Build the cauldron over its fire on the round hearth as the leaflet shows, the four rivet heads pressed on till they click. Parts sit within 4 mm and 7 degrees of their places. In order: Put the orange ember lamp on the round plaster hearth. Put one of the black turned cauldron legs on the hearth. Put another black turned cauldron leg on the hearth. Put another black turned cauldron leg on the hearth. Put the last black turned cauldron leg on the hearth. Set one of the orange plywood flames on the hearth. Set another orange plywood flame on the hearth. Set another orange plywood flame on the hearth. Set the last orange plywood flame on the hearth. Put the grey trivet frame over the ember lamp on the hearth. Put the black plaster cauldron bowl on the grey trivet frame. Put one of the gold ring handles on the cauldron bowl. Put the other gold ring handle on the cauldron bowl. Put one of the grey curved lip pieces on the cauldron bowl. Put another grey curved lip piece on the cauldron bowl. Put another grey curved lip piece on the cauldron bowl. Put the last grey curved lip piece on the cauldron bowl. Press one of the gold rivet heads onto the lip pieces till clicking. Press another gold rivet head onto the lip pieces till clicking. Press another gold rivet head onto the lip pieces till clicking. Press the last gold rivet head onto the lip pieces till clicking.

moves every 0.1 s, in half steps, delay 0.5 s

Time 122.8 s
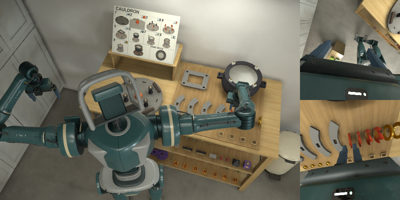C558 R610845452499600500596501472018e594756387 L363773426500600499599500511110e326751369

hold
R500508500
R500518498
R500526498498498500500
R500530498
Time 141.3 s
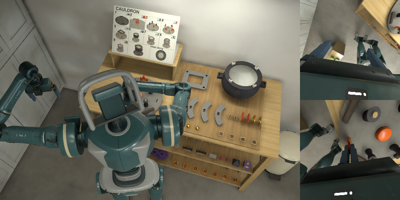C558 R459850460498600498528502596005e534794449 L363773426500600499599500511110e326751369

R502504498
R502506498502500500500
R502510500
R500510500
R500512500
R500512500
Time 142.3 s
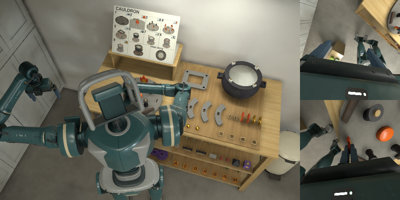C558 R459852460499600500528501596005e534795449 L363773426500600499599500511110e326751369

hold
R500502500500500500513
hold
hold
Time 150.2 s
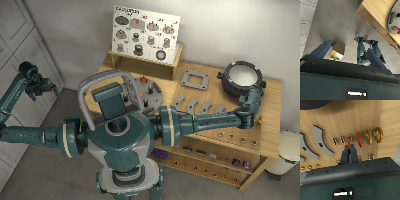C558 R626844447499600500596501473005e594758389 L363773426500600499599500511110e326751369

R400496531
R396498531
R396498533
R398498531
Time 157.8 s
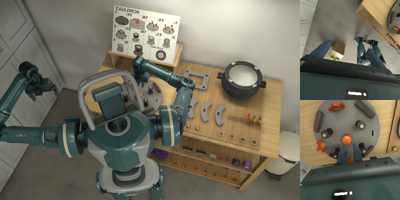C558 R476837489498600500596502472018e537787451 L363773426501600499599500511110e326751369

R602500473
R602500475
R602500473
R602500473
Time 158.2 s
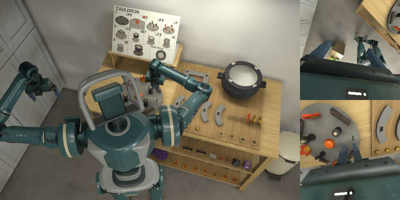C558 R498837484498600500596502472018e558785442 L363773426501600499599500511110e326751369

R602500473
R602500473
R602500473
R602500471
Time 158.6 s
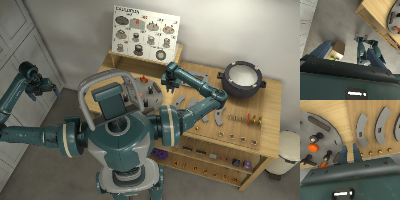C558 R521837478498600500596501472018e575781429 L363773426500600499599500511110e326751369

R602498471
R602498471
R600500471
R602500471
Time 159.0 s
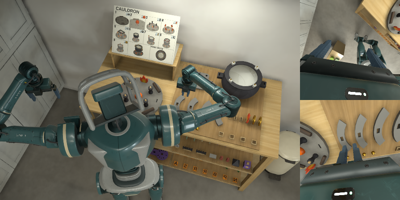C558 R544837472498600500596501472018e586774413 L363773426500600499599500511110e326751369

R602498471
R602498469
R602500469
R600500469
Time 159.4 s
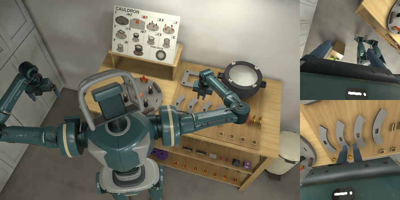C558 R566836465498600500596501472018e592765399 L363773426500600499599500511110e326751369

R600498467e502492478
R602498467e501496484
R600500469
R600504467
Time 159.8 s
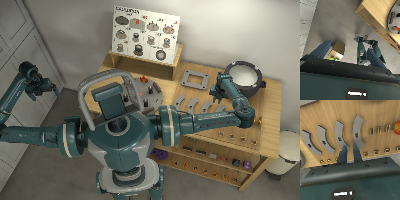C558 R589836459498600499596501472018e594756389 L363773426500600499599500511110e326751369

R596508470
R586514470
R564524478
R543532486
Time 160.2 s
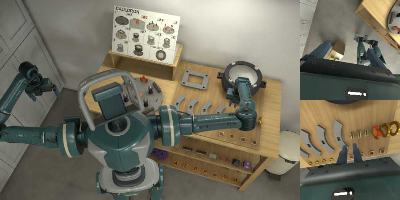C558 R611836452498600500596502472018e594754385 L363773426500600499599500511110e326751369

R522530494
R506524497
hold
R500504500
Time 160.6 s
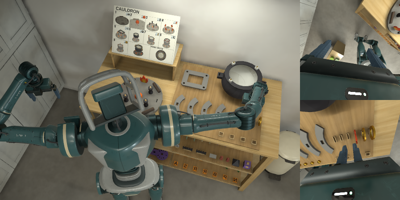C558 R631839445498600500596502472018e594755386 L363773426500600499599500511110e326751369

R500500500
hold
hold
R500508502
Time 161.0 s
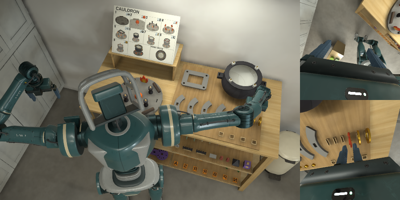C558 R635845444498600500596502472018e594759390 L363773426500600499599500511110e326751369

R500518502500498500500
R500526502
R500530502
R500532502
R500530500
R500526500
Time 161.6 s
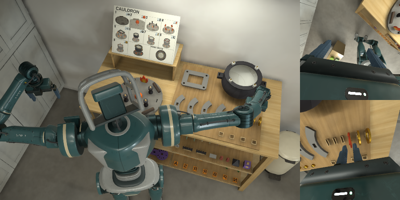C558 R635845444498600500596501472018e594759390 L363773426500600499599500511110e326751369

R500520500
R500512500
hold
hold
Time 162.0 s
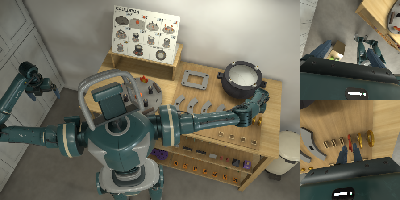C558 R635852444498600500596502473018e594762393 L363773426500600499599500511110e326751369

R500498500500500500482
hold
R500500500
hold
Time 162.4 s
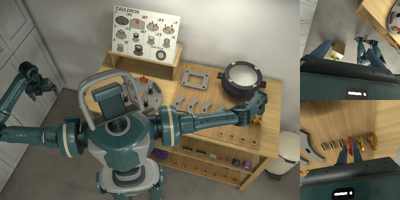C558 R635856444498600500596502473018e593765395 L363773426500600499599500511110e326751369

hold
hold
hold
hold
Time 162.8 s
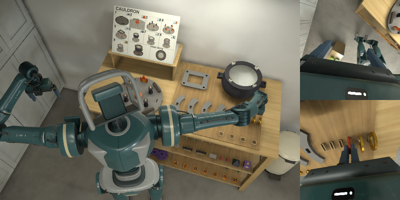C558 R635856444498600500596502473006e593764395 L363773426500600499599500511110e326751369

R500488500
R500474500
R500456500
R494444503
R473450512
R446464523
R422478531
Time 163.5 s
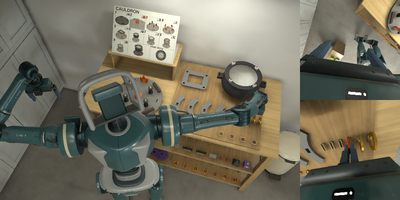C558 R635855444498600500596501473005e593764395 L363773426500600499599500511110e326751369

R409486536
R405492536
R403496537
R401498535
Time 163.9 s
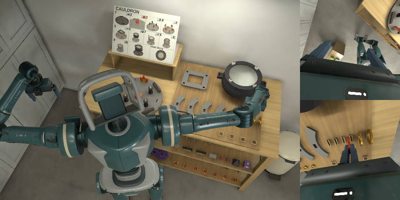C558 R633845446499600500596501473005e594758390 L363773426500600499599500511110e326751369

R399498535
R400498533
R400498531
R400498531
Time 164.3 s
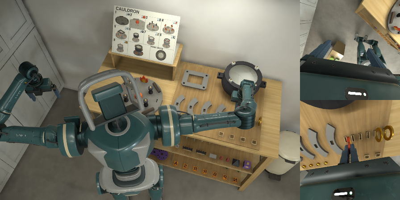C558 R614841453499600500596501473005e594756388 L363773426500600499599500511110e326751369

R400498529
R398498527
R398498527
R400498527e483530554
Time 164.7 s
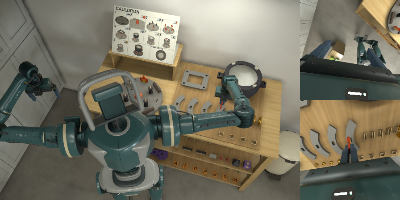C558 R592840460499600499596501473005e594758391 L363773426500600499599500511110e326751369

R398498525
R398496523
R397498521
R399498521
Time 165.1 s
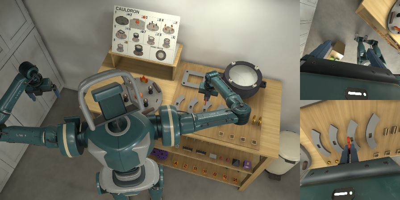C558 R569840467499600499596501473005e593765398 L363773426500600499599500511110e326751369

R397498519
R397496517
R395498517
R397502515e439522563
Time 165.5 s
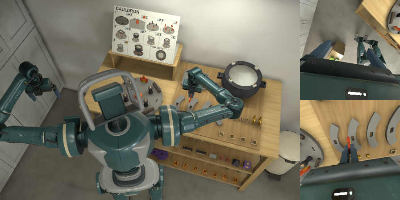C558 R547839472499600499596501473005e588772411 L363773426500600499599500511110e326751369

R401506513
R415514511
R432526508
R460538503
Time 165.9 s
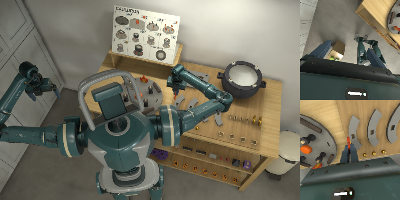C558 R524838476499600499596501473005e578780425 L363773426500600499599500511110e326751369

R484546501
R496540500
R500526500
R500512500
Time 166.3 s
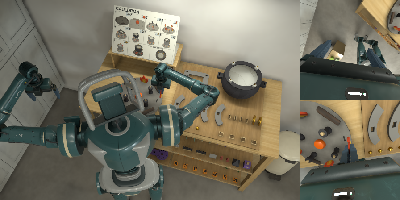C558 R503840480499600499596501473005e565785437 L363773426500600499599500511110e326751369

hold
R500500500500500498500
hold
hold
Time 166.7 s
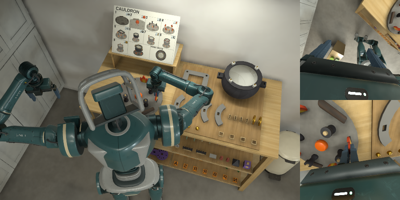C558 R497849480499600499596501473005e560790439 L363773426500600499599500511110e326751369

hold
R502500500
R502504502500502498500
R502508504
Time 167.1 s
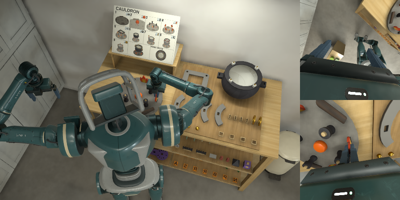C558 R497850480499600499596501473005e560790439 L363773426500600499599500511110e326751369

R502510502500502500500
R502510500
R500510500
R500512500
R500514500
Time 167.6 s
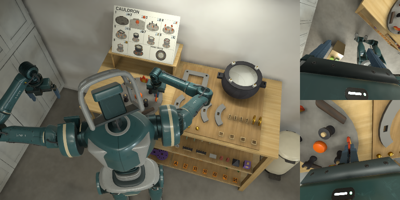C558 R497851480500600499596500472005e559790439 L363773426500600499599500511110e326751369

R500512500
R500508498
hold
hold
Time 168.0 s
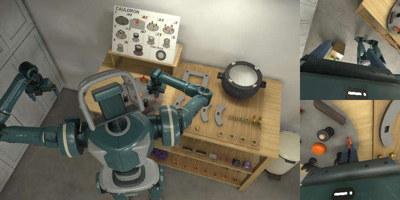C558 R497852481500600499596500472005e559791439 L363773426500600499599500511110e326751369

R500500500
hold
hold
hold
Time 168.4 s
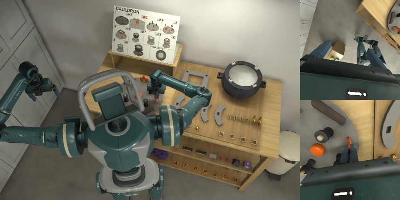C558 R497855481500600499596500471005e559792438 L363773426500600499599500511110e326751369

R500500500500500500513
hold
hold
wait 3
R500490500
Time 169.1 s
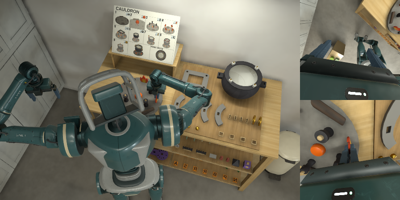C558 R497855481500600499596500471006e559792438 L363773426500600499599500511110e326751369

R500476500
R500456500
R502442502
R511446507500496500500
R525460514498488500531
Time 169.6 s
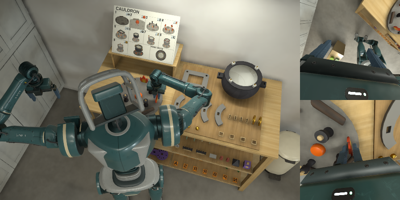C558 R497855481500600499596500471018e559792438 L363773426500600499599500511110e326751369

R550480526498472500500
R571496534500458500500
R578508537500450500500
R576512538500444500500
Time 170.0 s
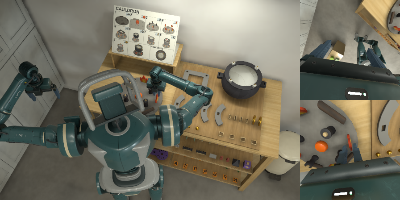C558 R498846481500600499596500471018e560789439 L363773426500600499599500511110e326751369

R569516536500442500500
R565516533502442500500
R563516531502440500500
R565516531500440500500
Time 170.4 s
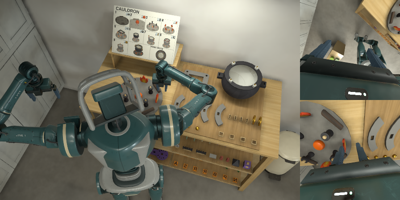C558 R508841486500600499600500491041e565785437 L363773426500600499599500511110e326751369

R563514533500442500500e504486502
R563514533500442500500e502490502
R569518532500442500500e498498502
R571522534500442500500
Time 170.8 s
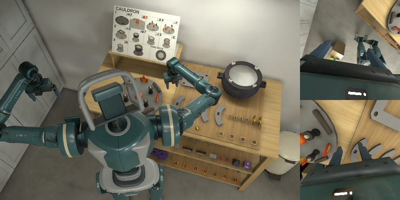C558 R524844494500600499594500534049e569783435 L363773426500600499599500511110e326751369

R573526536502446500500
R571532536502452500500
R557540527500466500500
R538544519500480500500
